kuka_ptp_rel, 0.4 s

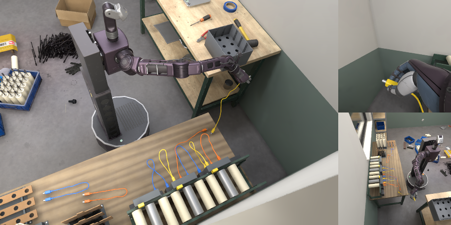R joints -58 133 39 52 78 -47 116, 660 -526 1102, 67 3 -74, 4 -100 -1, 10, tips 13 28 105, 20 50 105, 5 50 105, -9 36 47, -18 35 43. Torso joints 630. Base. Camera -258 -1017 2232, 30 39 -87, 86 -50 8

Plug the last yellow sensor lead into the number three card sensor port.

PTP_REL {A1 5.09, A2 1.11, A3 -0.58, A4 -0.72, A5 0.07, A6 -6.28, A7 0.80}
GRIP(0.0)
SET_thumb({thumb_x -0.5, thumb_y 0.2, thumb_z -1.4})
SET_middle({middle_x 0.1, middle_y 0.8, middle_z 1.0})
